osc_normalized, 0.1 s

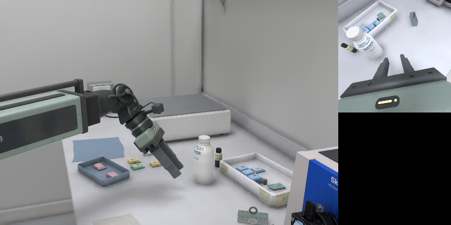R 630 -272 70, 17 -60 -78, -95 -30 1, 39. Camera -274 -714 532, 85 44 -28, 45 -89 -1

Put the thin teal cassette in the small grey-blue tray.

[0.032, -0.144, 0.007, 0.001, 0.001, 0.066, 0.30]
